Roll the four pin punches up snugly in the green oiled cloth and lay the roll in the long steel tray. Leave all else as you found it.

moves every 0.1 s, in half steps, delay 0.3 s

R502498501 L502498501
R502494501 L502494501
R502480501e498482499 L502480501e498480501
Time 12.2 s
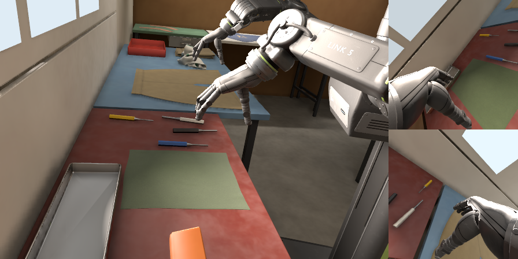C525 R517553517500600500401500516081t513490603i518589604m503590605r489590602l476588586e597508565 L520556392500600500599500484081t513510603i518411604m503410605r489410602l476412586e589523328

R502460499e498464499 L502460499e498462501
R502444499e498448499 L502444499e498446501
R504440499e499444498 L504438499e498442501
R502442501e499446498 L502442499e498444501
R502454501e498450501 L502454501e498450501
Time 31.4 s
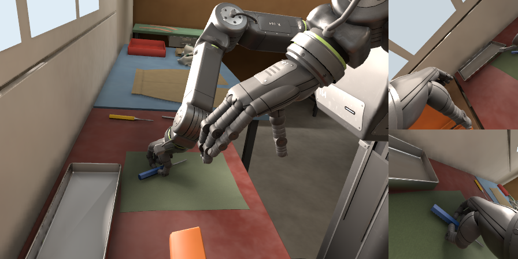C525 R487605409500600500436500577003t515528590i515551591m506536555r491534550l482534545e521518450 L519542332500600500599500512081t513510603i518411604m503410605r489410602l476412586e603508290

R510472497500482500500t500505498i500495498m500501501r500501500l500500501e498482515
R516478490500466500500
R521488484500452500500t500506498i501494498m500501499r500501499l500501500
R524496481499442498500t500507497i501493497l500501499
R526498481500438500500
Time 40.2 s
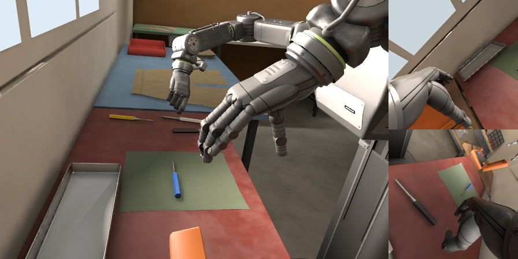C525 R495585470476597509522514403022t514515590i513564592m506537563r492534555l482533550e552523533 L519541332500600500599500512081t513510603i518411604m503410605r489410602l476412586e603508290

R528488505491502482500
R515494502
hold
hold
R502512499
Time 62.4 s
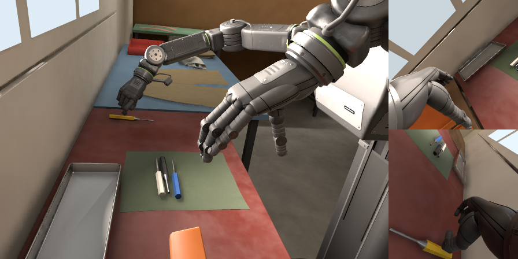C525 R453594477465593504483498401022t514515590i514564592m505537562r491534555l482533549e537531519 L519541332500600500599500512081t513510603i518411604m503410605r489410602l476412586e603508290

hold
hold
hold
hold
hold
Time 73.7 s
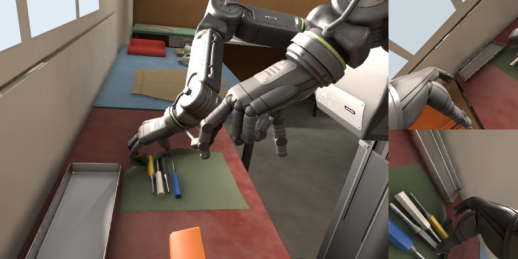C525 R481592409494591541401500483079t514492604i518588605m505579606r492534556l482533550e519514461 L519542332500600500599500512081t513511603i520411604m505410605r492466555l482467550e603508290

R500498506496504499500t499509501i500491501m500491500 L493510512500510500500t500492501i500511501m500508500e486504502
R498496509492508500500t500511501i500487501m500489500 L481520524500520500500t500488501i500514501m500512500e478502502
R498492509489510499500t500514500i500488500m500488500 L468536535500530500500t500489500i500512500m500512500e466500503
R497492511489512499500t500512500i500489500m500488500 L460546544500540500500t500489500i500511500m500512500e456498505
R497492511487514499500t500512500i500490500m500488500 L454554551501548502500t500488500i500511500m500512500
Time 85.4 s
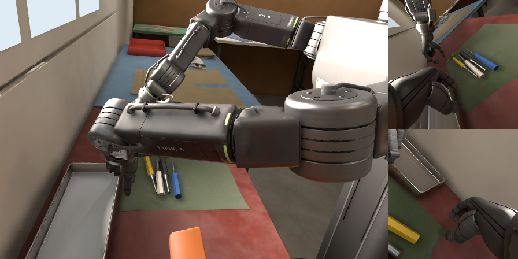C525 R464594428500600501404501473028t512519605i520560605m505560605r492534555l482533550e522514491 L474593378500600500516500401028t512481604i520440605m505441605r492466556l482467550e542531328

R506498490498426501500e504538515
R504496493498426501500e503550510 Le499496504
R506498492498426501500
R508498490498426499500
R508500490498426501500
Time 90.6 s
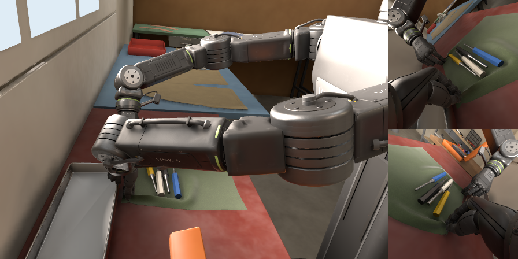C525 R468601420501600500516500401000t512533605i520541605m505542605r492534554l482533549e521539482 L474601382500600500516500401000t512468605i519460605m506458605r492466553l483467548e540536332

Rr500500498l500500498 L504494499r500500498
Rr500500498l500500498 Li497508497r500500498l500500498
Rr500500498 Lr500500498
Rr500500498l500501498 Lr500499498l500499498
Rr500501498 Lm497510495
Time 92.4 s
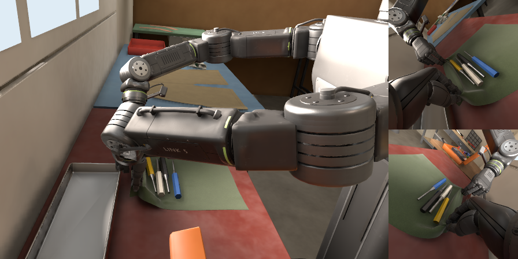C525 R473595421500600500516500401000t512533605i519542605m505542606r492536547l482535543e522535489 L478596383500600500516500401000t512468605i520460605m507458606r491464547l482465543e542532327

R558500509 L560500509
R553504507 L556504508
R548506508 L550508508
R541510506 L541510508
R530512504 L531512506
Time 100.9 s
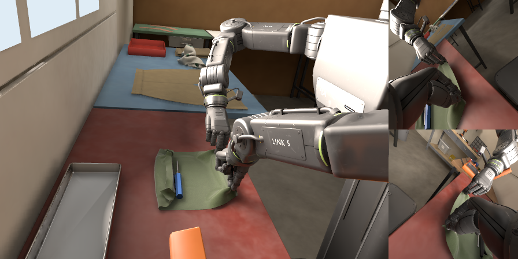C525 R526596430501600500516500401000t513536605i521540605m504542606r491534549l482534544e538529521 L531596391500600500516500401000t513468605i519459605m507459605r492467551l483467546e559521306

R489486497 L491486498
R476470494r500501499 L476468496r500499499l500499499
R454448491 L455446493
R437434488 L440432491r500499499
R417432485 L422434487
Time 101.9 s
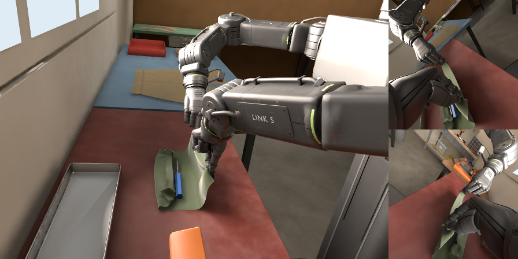C525 R509582427501600500516500401000t513536605i521540605m504542606r492536547l482535543e534525516 L514582388500600500516500401000t513468605i520460605m507459606r492465547l482465543e558517307

R407538485 L409538485
R422544487 L424544487
R442544491 L444544490
R457544493 L459544492
R467542494 L469542494
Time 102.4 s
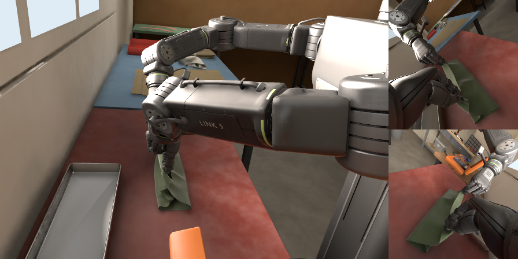C525 R486585423502600500516500401000t513535605i521541605m504542606r492536547l482535543e526528503 L492585385501600500516500401000t513468605i519461605m507459606r492464547l482465543e550522316

R472544497 L472542495
R476540496 L476540494
R481536497 L479536497
R487524497501500502500 L487524497
hold
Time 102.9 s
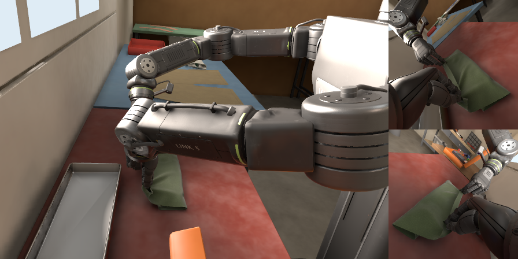C525 R476594422502600500516500401000t513535605i521541605m504542606r492536547l482535543e523534493 L482594383501600500516500401000t513468605i519460605m507459606r492464547l482465543e545530322

hold
hold
R502500501
hold
Rt501514495i497494498m501492496r500500501 Lt501484494i499504498m498506496
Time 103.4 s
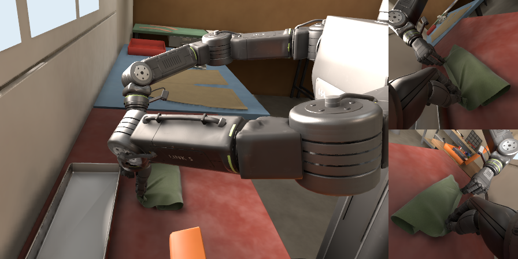C525 R474598421501600500516500401000t513536605i521541605m504542606r492536547l482535543e523537489 L480599383500600500516500401000t513468605i519460605m507459606r492464547l482465543e543533325

R501498502t500494501i501512503m502512501r500500503l500500502 L499498498t500504501i502486503m500489502r500501502l500500501
R499496504t499468502i502534503m501531502r500498507l501497504 L499498496t500529501i503465503m500466502r500502505l501501505
R497496505t499457499i501538501m500541499r500499505l501498506 L498498494t500539500i500457501m501457500l500501504
R497498505t500463498i499530498m499531498 L500498494t500535498m499467498l500501505
R497498505i497518496m499518496r500500502l500500503 L500496494i498483497m498482497r500500502l500501503
R495494503t500493498 L498494492
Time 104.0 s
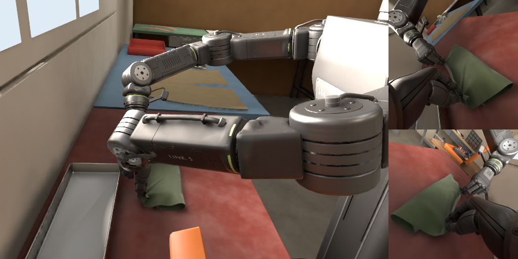C525 R473599422501600500516500401012t513529606i522553608m506553608r492535550l482535545e523538490 L480599382500600500516500401013t513473606i522447608m507448608r492465549l482466544e543533325

R490488503r500500502l500500501 L493488489r500500502e494494508
R486482502 L488482487l500500501e490490511
R484478500500502500500m500501500r500500501 L485478483500498500500r500500502
R490478501500514500500r500499501 L491478490502490499500
R507482496499532498500e503482526 L504482499501470498500
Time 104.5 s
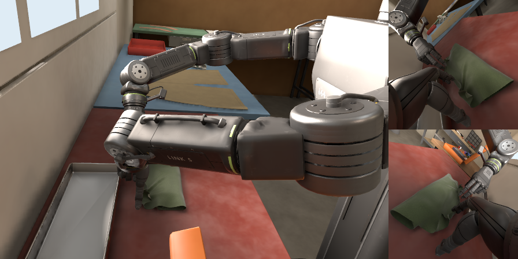C525 R472598423501600500516500401079t513492604i520582606m505586605r492534554l482533549e522537489 L479598381500600500516500401081t513508604i520414605m505413606r492466553l482467549e543533325

R525488493499550496500e509474549 L518488512503452497500
R537492492497560495500 L530492521503440497500
R543494491497566495500 L536494526505436497500
R544494488495566495500 L538496527505434495500
R544496488495566495500 L538496527505434495500
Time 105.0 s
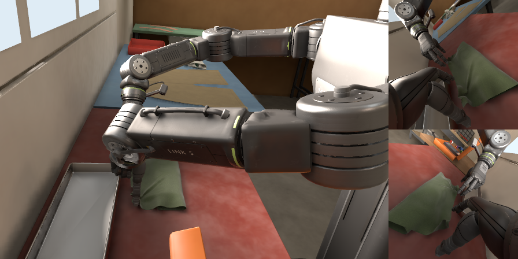C525 R471594422502600500500500400080t513492604i519583606m505587605r492534556l482533550e523534492 L477594379501600501530500405081t513508604i520414605m505413606r492466555l482467550e545529323

R543496489495564495500e503438512 L540496527507436494500e498432509
R545496490496562493500e500442500 L540496527507436494500e504466499
R546496488496562493500 L540496527507436494500
R546496488496564493500 L538496525505432497500
R544496486496566493500 L536494528505432497500
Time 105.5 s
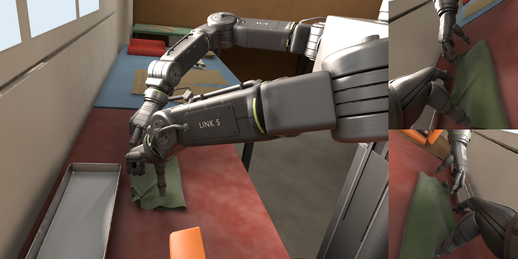C525 R479593420504600496452498412080t513492604i519583606m505587605r492534556l482533550e525523501 L485594385503600505572501430081t513508604i520414605m505413606r492466555l482467550e547514320

R539496490497562495500 L532494527506436498500
R531494492497552497500 L526494522504446499500e489524513
R523496494498538499500e496512491 L521496515504462499500e489514513
R514498496498522499500 L512498507502478499500
hold
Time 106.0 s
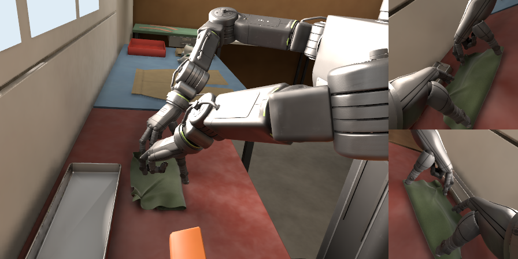C525 R489593417506599491417500444080t513492604i519583606m505587605r492534556l482533550e526522502 L493593391503599511596500473081t513508604i520414605m505413606r492466555l482467550e548520318

hold
R502498499
hold
R502504499 L502504501
R503518497 L502518499
R503530497 L502530499
R501532498 L501532498
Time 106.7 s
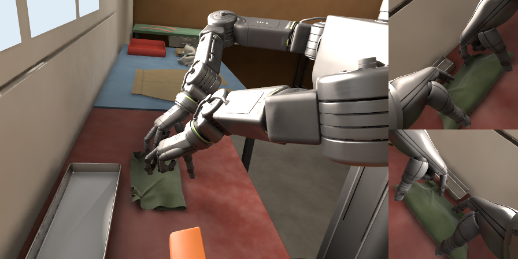C525 R492592416505599488409500459080t513492604i519583606m505587605r492534556l482533550e525524501 L495592393501599512600500490081t513508604i520414605m505413606r492466555l482467550e546522319

R502528499 L501528498
R502524499 L502524499
R502522501 L502524501
R502520501 L502522501
R502518501 L502518499
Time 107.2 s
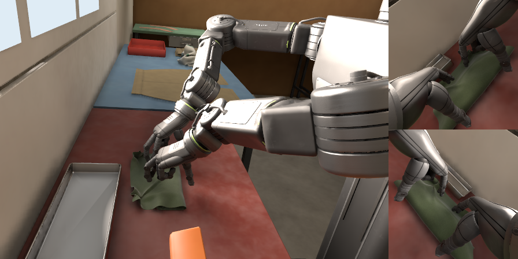C525 R492598416506599488409500459080t513492604i519583606m505587605r492534556l482533550e525527500 L495598392501599512600500490081t513508604i520414605m505413606r492466555l482467550e546525320

hold
R502504499
Ri501504499 L502504499
Ri501505498m500499501 L502504499499500498500
hold
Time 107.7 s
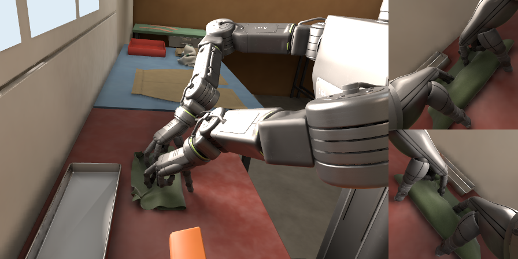C525 R492602416505599488409500459081t513492604i519583606m505587605r492534556l482533550e525530500 L496602393501599512599500490081t513508604i520414605m505413605r492466555l482467550e546528320

Ri500502499
Rt500506501i500498500m500495501 Lt500495500i500503500m500505500
Rt500512501i500493500m500489501 Lt500489500i500508500m500510500
Rt500514500i500492499m500487500 Lt500487500i500510499m500513500
Rt500511500m500488500 Lt500488500i500511500m499514501
Rt500510500i500492499m500488500 Lt500487500i499512500m499513501
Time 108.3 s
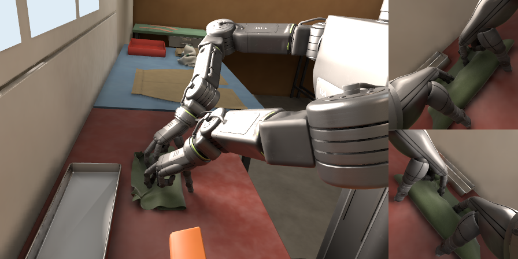C525 R492602416505599488409499459080t513493604i520583606m505587605r492534556l482533550e525530500 L496602392500599512599501490081t513507604i520415606m506413605r492466555l482467550e546528321

R502504501t500513500i500487500m500488500 Lt500486500i499514500m499513501
Rt499513500i500498501m499488501 L504506499t500486500i499501500m499512500
R502506501t499500500m499491501 Lt500499500m499512500
Rt499508499i499494500m499496499r500500499 L504508499
Rt500521497i499487500m499490498r500500498l500500498 Lt500492499i500506500m499505499
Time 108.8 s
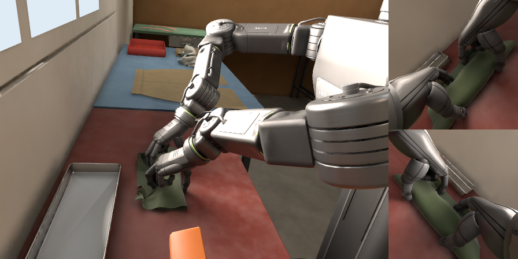C525 R492602415505599488409499459058t513505605i520578605m506574605r492534556l482533550e525530500 L495602393500599512599501490056t513494604i520425605m506426605r492466555l482467550e546528321

Rt502533493i499482499m499485497r500500497 Lt501478497i500513500m499510498r500500498l501500498
Rt502532492i499481498m499484497 L504508499t502465493i499518499m499515497
Ri499480498m499483497r500500498l501500498 Lt502465492r500500497
Rt500528492i499479498m499482497r500500498 Lt501467492i499518498m499516497l501500498
Rt500526492i499478497m499482496r500500498l501501498 Lt501467491i499519498r500500498
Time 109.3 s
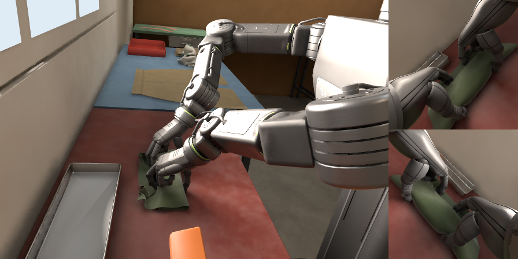C525 R492602415504599488409499459049t514511605i520575605m506571605r492534554l482533548e525530499 L495602393500599512599501490054t514494604i520426605m506429604r492466555l482467550e546528321

Rm499482496r500500498l500500498 Lt501468491i499520498m499516497r500500498l500500498
Rt500516494i499482496m499486496r500500498l500500498 Lt501480493i499517497m499516497r500500498l500500498
Rt499516494i499485497m499489498r500501498l500500498 L503504497t500485495i499514497m499512498r500499498l500500498
Lt500485495i499512497m500510498
R503504503t500519492i498486497m500489497r500501498 Lt500484494i499511497m500509498r500499498l500499498
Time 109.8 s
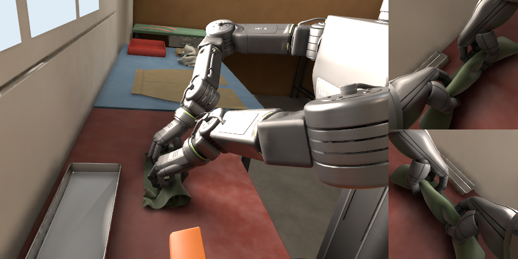C525 R492602415505599488409499459014t516532600i520561604m505557602r492534550l483534546e525531499 L495602393501599512599500490015t515468600i519439604m505442602r492466551l483467547e546529321

Rt500521491i498485496m500488496l500501499 L503506497t500483493i499511497m500509497
R503506503i498485496r500501498 Lm499508498
Rt500522490m499488496 L501508498t500483493i499510498m499507498r500501499l500499499
R502508501i498485496m499488496 Lt500482492m499508498
Li499510497
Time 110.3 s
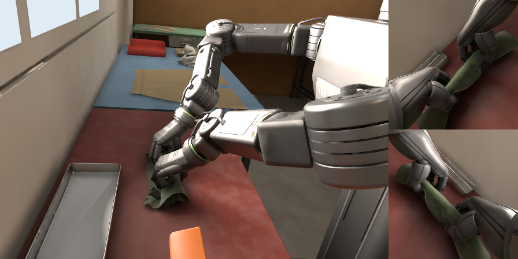C525 R492602415505599488409500458012t516531602i520557605m505553603r492536548l482534544e525530499 L495603393501599512599500489003t516465600i519448603m505451602r492462549l482466544e546529321

Rt500523490 Lt500480491i499511497m500508497
Rt500523489i498485495 Ll500499500
Rt500524489m500488495
Lt500478490i499511496m499507497
hold
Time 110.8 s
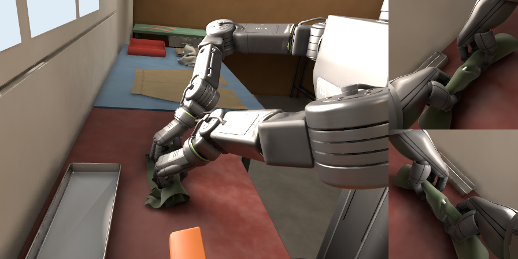C525 R492602415505599488409500458011t517530602i520556605m505552603r492537547l482535543e525531499 L495602393501599512599501489001t516466601i519450604m505454602r491462549l482465543e546529321

R503506503 L503508497m499508497
R502500506502502499500 L503500495
R502490506 L505490495
R502476506502502499500i498485495 L502478493499496496500t500477489r500501499
R502462506502502499500m499488495 L502464493t499478490
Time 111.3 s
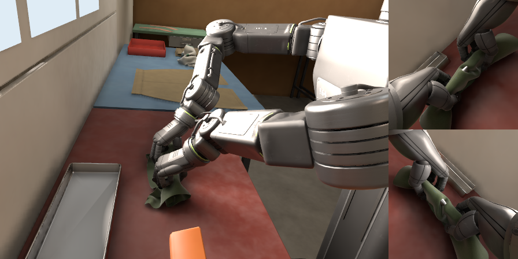C525 R492602415505599488409500458010t517530603i519555605m506551603r492537547l482535543e525531499 L495603393501599512599501489001t517466602i520451604m505455602r491462549l482465543e546529321

R502448506i498484495 L502448493t499479490
R502442506t499524489 L502440493r500501499
R502446506 L501444496t499481492i498510497m500507497
R502456506t499525488m498488494e502470506 L501454496t499482492i498509497m500506497e505470495
R502472506i499484494 L501470496e503476495
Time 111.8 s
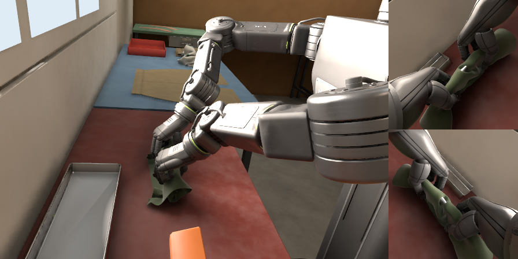C525 R492597415506599490409501459009t517531603i519555605m506550604r492537547l482535543e525528500 L496598393502599512599499490000t517465602i520451604m505455603r491462549l482465543e546526320

Rm498488494 Lt498483493i498508497
R501494504 Lt498485495i499507498m499504498
Lt498486495
Lt498487495
Lt498488495i499506498m500502499r500501499
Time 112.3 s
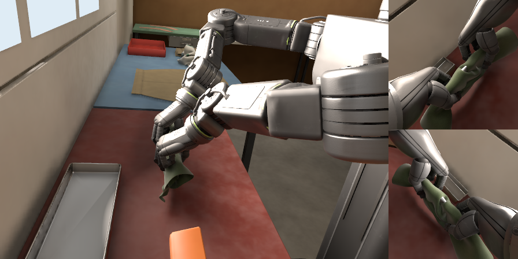C525 R492589416506599490409501459008t518531603i520555605m504549604r492537547l482535543e525522501 L496590393502599512599499490000t517466602i520451604m505456603r491462549l482465543e547520319

Lt497489496i499505498
Rm501489495 Lt497490497m500501500
Li499505499
Lt498490497
Lt498490497i499504499m500501499
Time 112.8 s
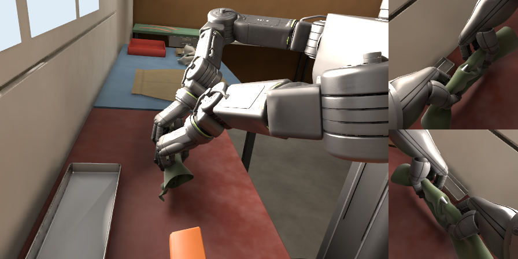C525 R492590416506599490409501459008t518531603i520554605m503549604r492537547l482535543e525522501 L496590392502599512599499490001t517467603i520450605m505456603r491462549l482465543e547520319

Lt498491497
Ri497485495 Lt498492498i499504499m501500500
Lt498493498i499503499
Ri497485495
Rt499525488m499489495 Lt498493498
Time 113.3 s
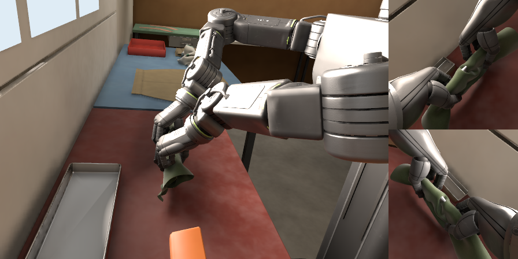C525 R492590416506599490409501459007t518531603i521554605m505548604r492537547l482535543e525522501 L496590392502599512600499490003t516468604i520450605m505455603r491461550l482465543e547520319

Lt497494498i500502499m499500500r500502500l500501501
Lt497495499
Ri498485494m500489494 Lr501503500
Lt498493498i500503499
Ri498485495m501490495 Li499504499
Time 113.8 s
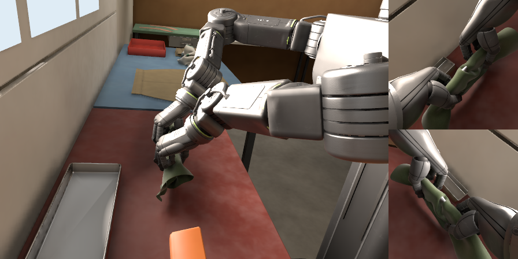C525 R492590416506599490409501459006t518532603i520553605m504547604r492537547l482535543e525522501 L496590392502599512600499490005t516469604i520449605m506454604r491462550l482465543e547520319

Lr500501499
Li499503499
Rt499524489
Rt498522490i498486495m499491495 Li500504499
Rt498521491i498487495 Lt498491497m500502499
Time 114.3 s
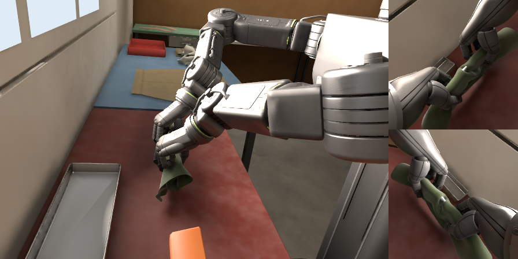C525 R492590416506599490409501459005t518532603i520553605m505547604r492537547l482535543e525522501 L496590392502599512600499490007t515471605i520449605m505453605r491463550l482466544e547520319

Rt498520492i498487496m498492496 Lt499490497
Rt498519492i499488496 Lr500500499l500499499
hold
Rt498519492m500493496 Lt498491497
Rt498518493i498489496
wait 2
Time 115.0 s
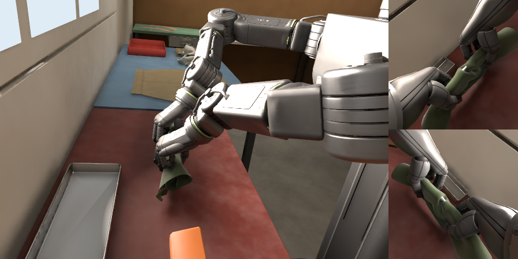C525 R492590416506599490409501459006t518531603i520553605m504547604r492537547l482535543e525522501 L496590392502599512600499490006t515470604i520449605m505454604r491462550l481465543e547520319

hold
hold
Lt499491497
Lr500501499
hold
Lm500502499
Lt499490497i499505499
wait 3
Lt498491497i499504498
Lt498492498i499504499
Lt498493498i499503499m500501500
Lt499492498i499504499m500501499
hold
Rt498519492 Lm500501499
Lt498493498i500503499
Lr500502499l501501501
Ri499488496 Lm500501500
hold
Lt499492498
hold
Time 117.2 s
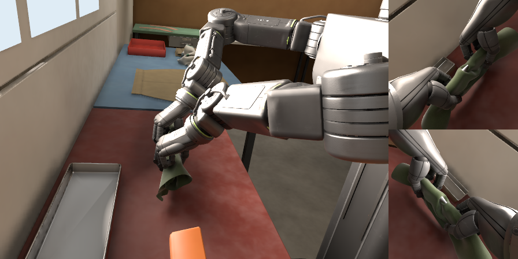C525 R492590416506599490409501459006t517531603i519553605m505547604r492537547l482535543e525522501 L496590392502599512600499490006t515470604i520449605m505453604r491462550l482465544e547520319

hold
Lt498493498
hold
Ri498489496 Lt498494498
Li500502499r501502500l500500501
hold
Lt499492498i499503499
Ri499488496 Lt499489497i499504499m500502499r500501499
Lt499487496i499505498m500503498l500500499
Li499505499r500500498
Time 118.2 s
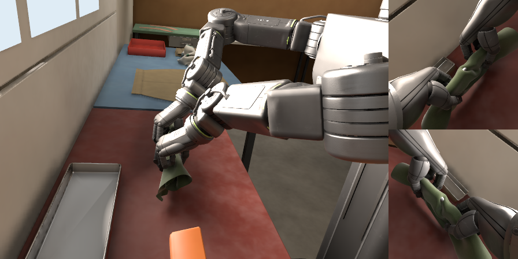C525 R492590416506599490409501459006t517531603i520552605m505547604r492537547l482535543e525522501 L496590392502599512600499490007t515471604i520449605m505453604r491463550l482466545e547520319

Lt499489497m500502499l500499498
hold
Ri498489496
Lt499490497
Rt498518493 Lt498491498i500503499m500501500
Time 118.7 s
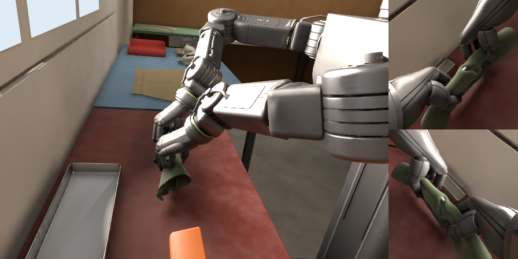C525 R492590416506599490409501459006t517531603i521553605m505547604r492537547l482535543e525522501 L496590392502599512600499491006t515470604i520450605m505454604r491463550l482465543e547520319

Lt498493498l500500501
Li500502499r500502499
Lt498494498m499500500r500502500l501501502
Lt498495499l501501502
Li500501500m500499500r500502501l501501502
Lt498492498i499503499m500501499
hold
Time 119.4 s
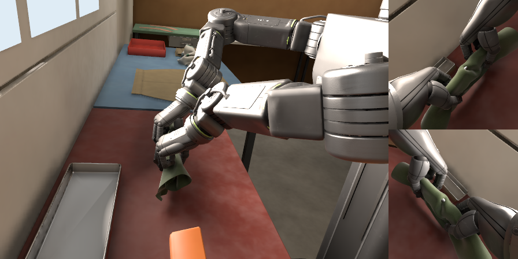C525 R492590416506599490409501459006t517531603i521552605m505547604r492537547l482535543e525522501 L495590392502599512600499491008t515472605i520449605m505453605r491463550l482466544e547520319

Lr500501499
Lt499492498
Lt499491497
Lt499490497m500502499l500500499
Li500504499l500499499
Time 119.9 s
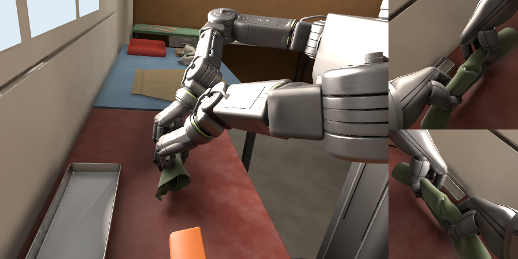C525 R492589416506599490409501459006t517531603i521552605m505547604r492537547l482535543e525522501 L495590392502599512600499491009t514472605i520449605m505453604r491464551l482466546e547520319

Lt499488497m500503499r500500498l500499498
Lt499487496i499505499m500504499
Lm500503499r500500498
Lt499489497l500500499
Lt499491497i500503499m500501499
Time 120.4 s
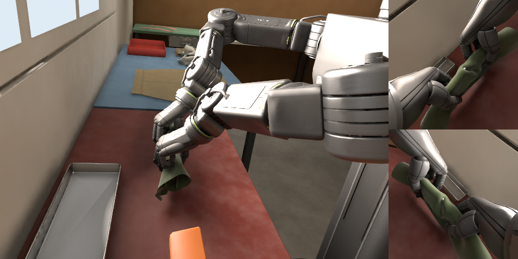C525 R492589416506599490409501459006t517531603i521552605m505547604r492537547l482535543e525522501 L495590392502599512600499491007t515471605i520450605m505453604r491463550l482465544e547520319

Lt499493498
Lt498494498i500502499m500499500r501502500l500500501
Lt498495499l501501502
Lt498493498m500501500r500502501
Lt499490497i499504499m500502499r500502500
Lt499489497m500503499r500501499l500499499
hold
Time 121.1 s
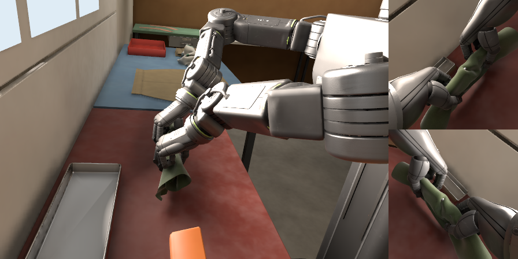C525 R492590416506599490409501459006t517531603i521552605m505547604r492537547l482535543e525522501 L495590392502599512600499491008t515471605i520449605m505453604r491463550l482466544e547520319

Lr500500498
Li500504499
Lt499491497m500501499
Lt499492498i500503499r500501499
Lm500501500r500502499
